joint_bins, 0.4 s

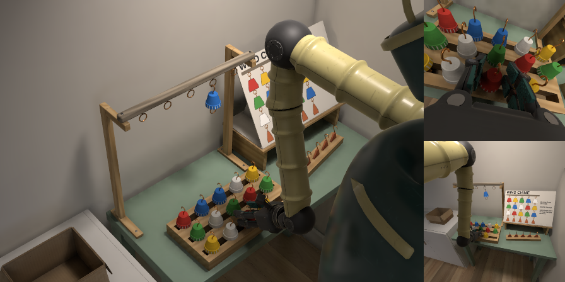R joints 100 -9 9 122 6 77 -6, 617 -69 78, 81 13 -58, 16 -99 -1, 44. Torso joints 826. Camera -308 685 1403, 63 -42 -66, -55 -83 1

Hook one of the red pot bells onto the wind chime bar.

147 128 134 141 133 123 127 83 128
